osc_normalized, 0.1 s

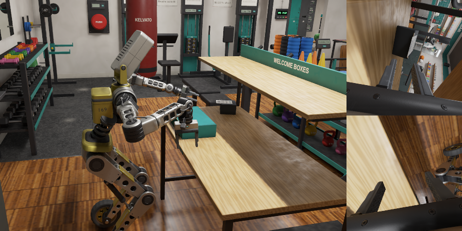R 318 -402 93, 9 0 -100, -98 18 -9, 80. L 614 369 98, 90 -32 -29, 27 -10 96, 31. Base. Camera -114 -1794 750, 24 91 -33, 97 -24 2

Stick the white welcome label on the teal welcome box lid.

[0.000, 0.000, 0.000, 0.000, 0.000, 0.000, -0.46, 0.043, -0.017, -0.015, -0.011, -0.044, 0.000, 0.44, 0.000, 0.000, 0.000]
